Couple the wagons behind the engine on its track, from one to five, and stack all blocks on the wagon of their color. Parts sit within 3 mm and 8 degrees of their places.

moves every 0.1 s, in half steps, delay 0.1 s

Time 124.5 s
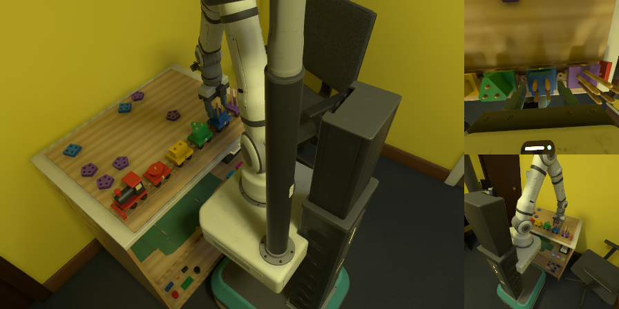C548 R468689474500600500562500578064e493558422

R418446531500484500500
R400478540500480500500
R392506544500478500500
R393520542500478500500
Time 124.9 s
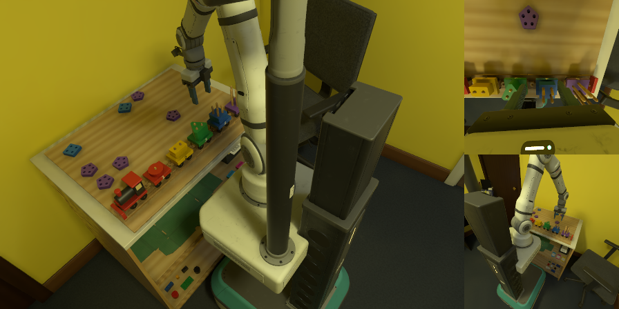C548 R453677480500600500553500585064e490558420

R393526539500478500500
R393528542499478502500
R393528542500478503500
R393528542502478501500
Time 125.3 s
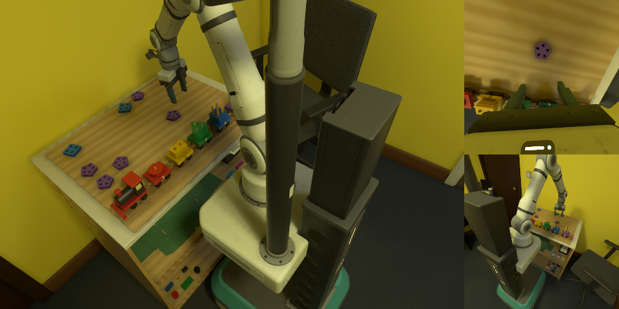C548 R431682488501600499539500592064e476566431

R395528541502478501500
R393528542502478501500
R395528543500480503500
R395528541500478503500
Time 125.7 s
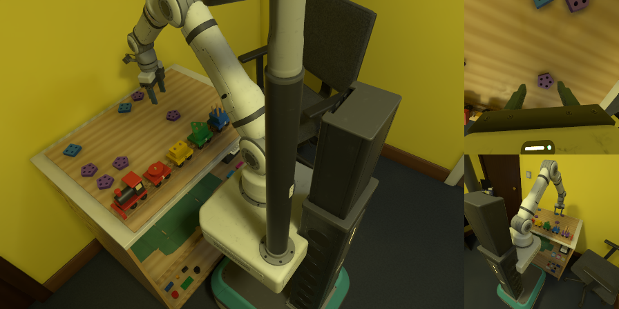C548 R409688496501600500524500597064e462578440

R395528541502478501500
R396528542502478501500
R396532542500480500500
R399536542500480500500
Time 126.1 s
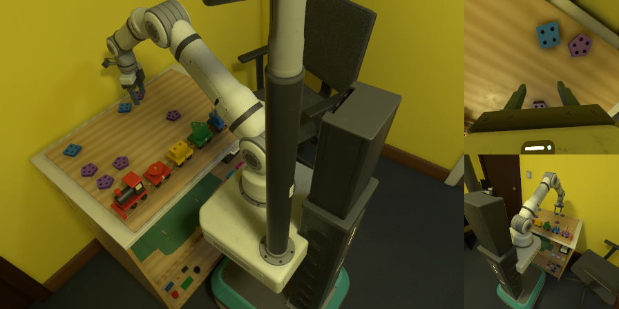C548 R387693505501600500509500600064e448595447

R408540536502482501500
R428540529500484503500
R455536520500490503500
R477528509
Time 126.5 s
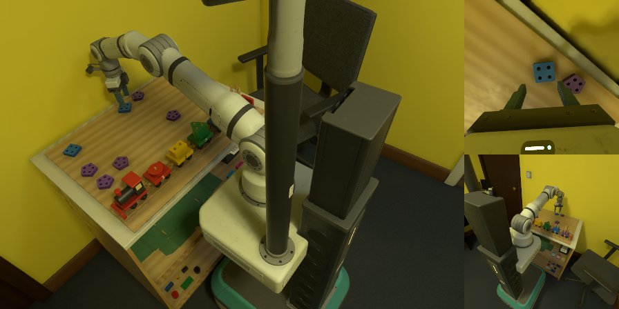C548 R368701512501600500496500600064e436621453

R490512502
R497502500
hold
R502500501
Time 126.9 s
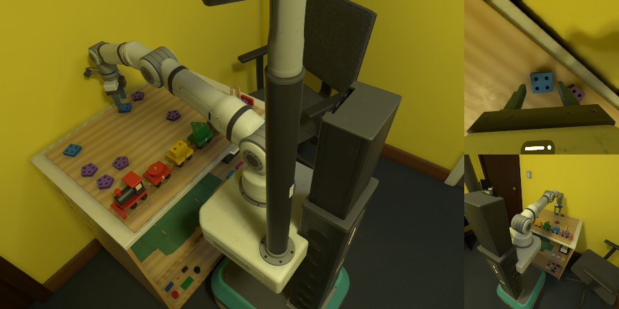C548 R365705513500600500494500600064e434628454

hold
hold
hold
R500498500
hold
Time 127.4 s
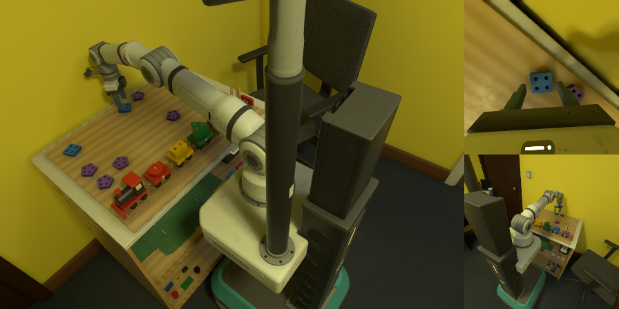C548 R365705513500600500494500600064e434628454

hold
R500518500500498500500
R501534498
R501538498
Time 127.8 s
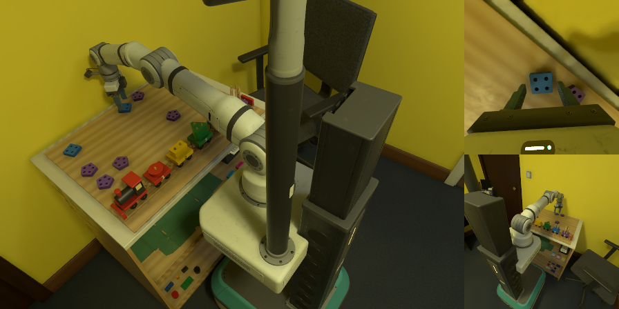C548 R365707513500600500493500600064e434629454

R500526500
R500512500
hold
hold
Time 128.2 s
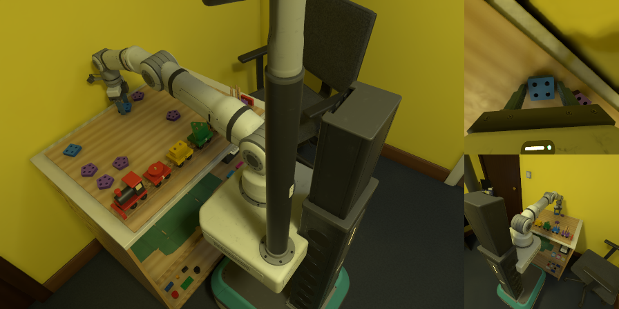C548 R365712513500600500493500600064e434631454

hold
R500500500
hold
R500500500
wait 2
R500500500500500500460
R500500500500500500460
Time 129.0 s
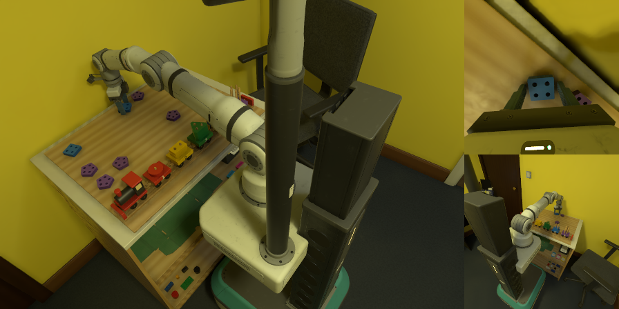C548 R365712513500600500493500600064e434631454

R500500500500500500460
R501500498500500500460
R501500498500500500490
R500500500500500500490
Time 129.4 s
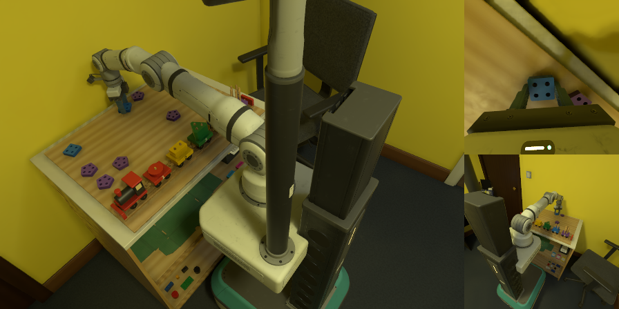C548 R365712513500600500493500600049e434632454

R500486500500500500490
R504460498
R516432493500504500500
R538416485500508500500
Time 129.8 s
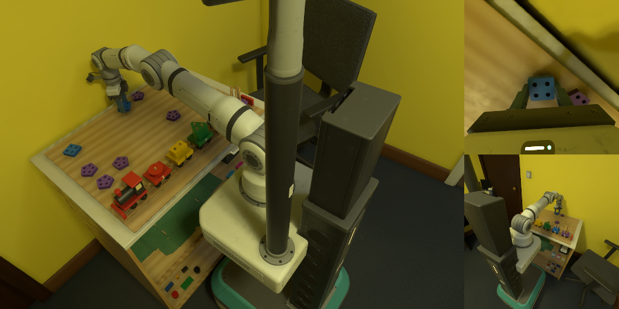C548 R365709513500600500493500600049e434629454

R563420477500514500500
R583432467500518500500
R596452462498520499500
R603468460498520499500
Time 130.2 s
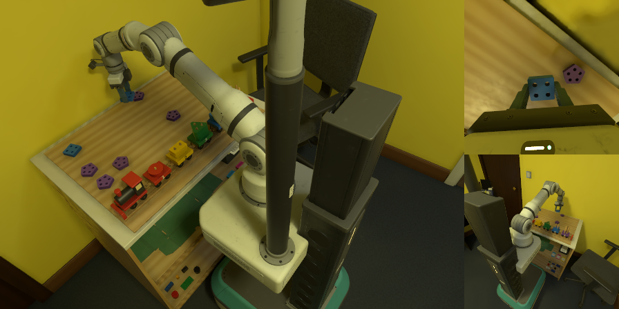C548 R377694509499600500502500600049e442605450

R604478458500520497500
R605480459500520497500
R605482459498522499500
R605484459498522499500
